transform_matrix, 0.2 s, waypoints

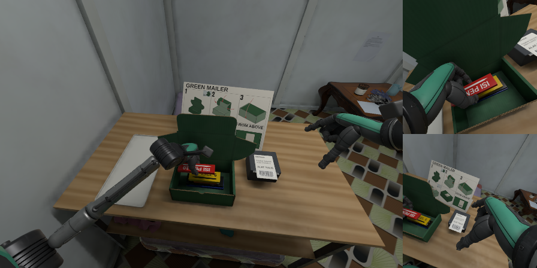R 432 -247 319, 8 42 -90, 100 0 8, 72, tips 15 -12 123, 16 106 124, 6 43 74, -10 40 66, -21 39 60. L 463 74 129, 0 -24 -97, -100 -1 0, 21, tips 16 -19 124, 15 -65 126, 7 -45 63, -10 -43 56, -22 -42 51. Base. Head 7 41. Camera 103 10 638, 72 9 -69, 12 -99 -1
right matrix: -0.032 0.997 0.077 0.432 0.906 -0.004 0.422 -0.247 0.421 0.083 -0.903 0.319; gripper: 0.072; thumb: 0.015 -0.012 0.123; index: 0.016 0.106 0.124; middle: 0.006 0.043 0.074; ring: -0.010 0.040 0.066; little: -0.021 0.039 0.060
left matrix: 0.008 -1.000 -0.001 0.463 -0.970 -0.007 -0.241 0.074 0.241 0.003 -0.970 0.129; gripper: 0.021; thumb: 0.016 -0.019 0.124; index: 0.015 -0.065 0.126; middle: 0.007 -0.045 0.063; ring: -0.010 -0.043 0.056; little: -0.022 -0.042 0.051
base: 0.000 0.000 0.000
head: 0.122 0.714

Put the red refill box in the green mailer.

right matrix: -0.032 0.997 0.077 0.432 0.906 -0.004 0.423 -0.246 0.422 0.083 -0.903 0.319; gripper: 0.071
left matrix: 0.008 -1.000 0.003 0.470 -0.970 -0.008 -0.243 0.047 0.243 -0.001 -0.970 0.126; gripper: 0.006; thumb: 0.017 -0.036 0.121; index: 0.018 -0.049 0.120; middle: 0.007 -0.044 0.063; little: -0.021 -0.042 0.051
